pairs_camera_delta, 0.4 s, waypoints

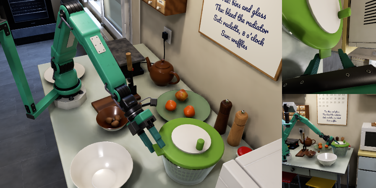R 52 178 842, 55 82 -13, 43 -42 -80, 55. Camera 821, 0 -79 -61

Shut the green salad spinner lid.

position x=+0 y=+10 z=+6 rotation rx=+1.0 ry=+1.4 rz=-0.1 grip=-1
